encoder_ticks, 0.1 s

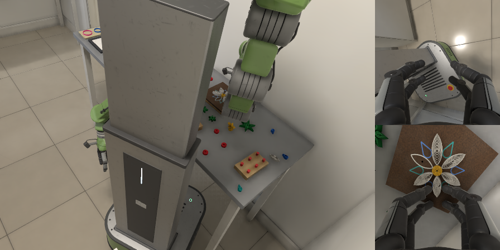R joints -9 -12 24 92 133 130 135, 418 -142 816, 0 0 -100, 99 12 0, 20, tips 18 -18 146, 18 18 146, -18 17 146, -18 -17 146. L joints 100 -9 -1 47 135 62 -45, -29 273 523, -33 -26 -91, 54 74 -41, 50, tips 18 33 147, 18 -33 147, -18 -33 147, -18 33 147. Torso joints 766. Base. Camera -598 -244 1630, 66 20 -73, 42 -90 13
1942,1916,2318,3090,3559,3529,3585,20,18,-18,146,18,18,146,-18,17,146,-18,-17,146,3190,1951,2040,2582,3588,2756,1536,50,18,33,147,18,-33,147,-18,-33,147,-18,33,147,766,0,0,2048

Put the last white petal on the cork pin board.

1942,1915,2321,3091,3555,3534,3581,21,18,-19,146,18,18,147,-18,18,146,-18,-18,146,3190,1951,2040,2582,3588,2756,1536,50,18,33,147,18,-33,147,-18,-33,147,-18,33,147,766,0,0,2048
